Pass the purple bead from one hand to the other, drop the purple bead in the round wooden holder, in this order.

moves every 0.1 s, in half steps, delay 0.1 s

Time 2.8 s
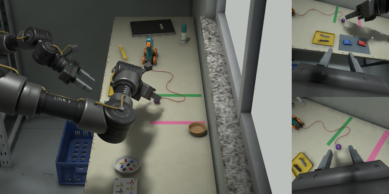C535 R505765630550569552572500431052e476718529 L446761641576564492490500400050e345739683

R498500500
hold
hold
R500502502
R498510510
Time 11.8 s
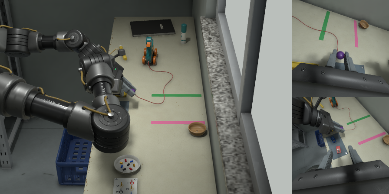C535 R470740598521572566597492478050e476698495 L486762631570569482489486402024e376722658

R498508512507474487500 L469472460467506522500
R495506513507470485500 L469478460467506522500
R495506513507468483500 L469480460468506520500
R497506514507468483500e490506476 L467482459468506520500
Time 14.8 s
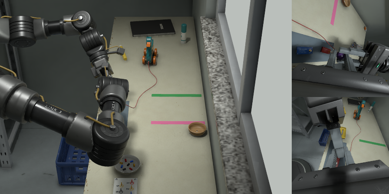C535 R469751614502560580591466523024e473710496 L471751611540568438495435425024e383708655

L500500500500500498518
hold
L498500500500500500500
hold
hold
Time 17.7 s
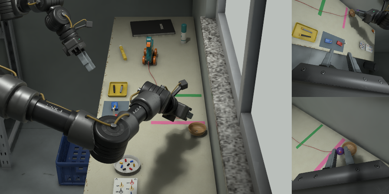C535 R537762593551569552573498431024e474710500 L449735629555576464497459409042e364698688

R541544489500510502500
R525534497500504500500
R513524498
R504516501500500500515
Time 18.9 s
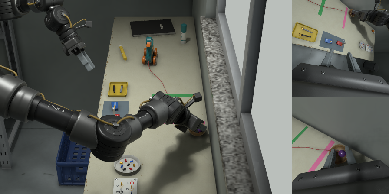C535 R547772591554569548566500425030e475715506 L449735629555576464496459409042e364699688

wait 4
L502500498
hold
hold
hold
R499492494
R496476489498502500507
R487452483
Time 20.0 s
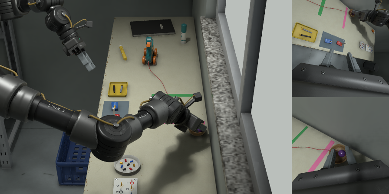C535 R547771590554570547566500425031e475715506 L449735629554576464497459409042e364698688

R473434479500500500520
R465428471
R462432466500498500512
R464442467
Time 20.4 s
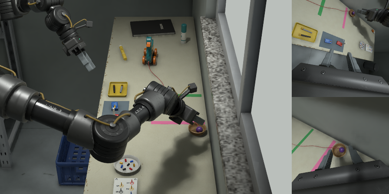C535 R541757585554569547566499425057e474709498 L449735629555576464496459409042e364698688

R469450472500500502505
R473462479
R481470484
R489484492
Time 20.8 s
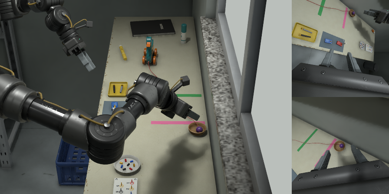C535 R534748579554570547566500425066e473702490 L449735629555576464497459409042e364698688

L500500500
hold
hold
hold
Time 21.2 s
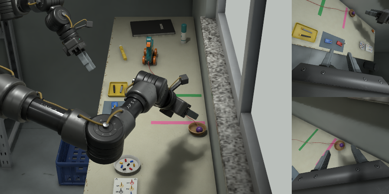C535 R534746579554570547566500425066e472701489 L449735629554576464497459409042e364698688

hold
hold
hold
hold
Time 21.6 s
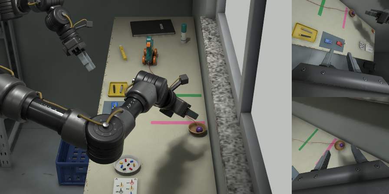C535 R534746579554570547566500425066e472701489 L449735629555576464497459409042e364698688

hold
hold
hold
hold
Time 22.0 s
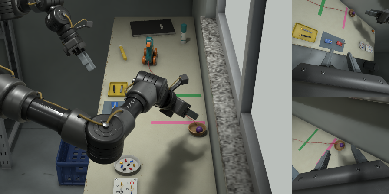C535 R534746579554570547566500425066e472701489 L449735629554576464497459409042e364698688

done
